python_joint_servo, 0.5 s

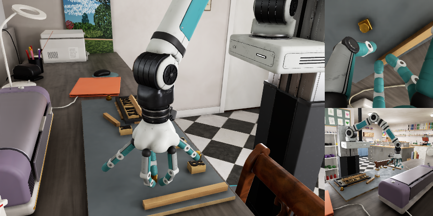R joints -37 56 86 0 39 -54, 536 363 62, 0 -1 -100, -3 100 -1, 25, tips 0 -21 146, 112 -36 129, 12 17 146, -12 17 147, -113 -37 129. Torso joints 762. Base. Camera 622 858 436, -18 -91 -37, -98 19 1
arm.servo_j([-0.652, 0.971, 1.493, -0.008, 0.682, -0.944])
arm.gripper.move(0.025)
arm.move_thumb(0.000, -0.021, 0.146)
arm.move_index(0.112, -0.036, 0.129)
arm.move_middle(0.012, 0.017, 0.146)
arm.move_ring(-0.012, 0.017, 0.147)
arm.move_little(-0.113, -0.037, 0.129)
torso.move(0.762)
base.move(0.000, 0.000, 0.000)

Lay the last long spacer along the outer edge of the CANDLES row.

arm.servo_j([-0.702, 1.028, 1.383, 0.001, 0.729, -1.000])
arm.move_index(0.112, -0.037, 0.130)
arm.move_middle(0.011, 0.016, 0.146)
